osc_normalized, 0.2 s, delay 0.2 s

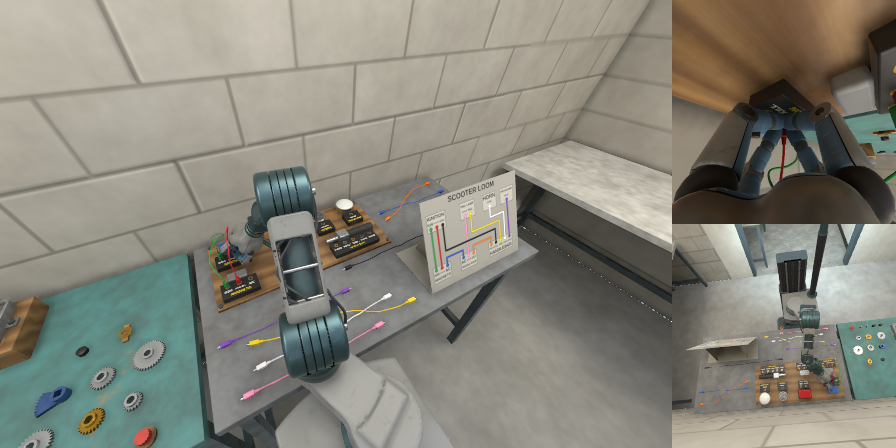R 680 167 900, 39 47 -79, -22 88 42, 7, tips 0 -9 152, 9 0 152, 0 17 157, -16 0 157. Base. Head -28 42. Camera 12 124 1554, 65 -34 -67, -46 -89 0

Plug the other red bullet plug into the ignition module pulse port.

[0.000, 0.000, 0.000, 0.000, 0.000, 0.000, 1.00, 0.000, 0.000, 0.000, 0.006, 0.000, 0.003, 0.000, 0.000, 0.000, 0.000, 0.000, 0.000, 0.000, 0.000, 0.000, 0.000, 0.000]
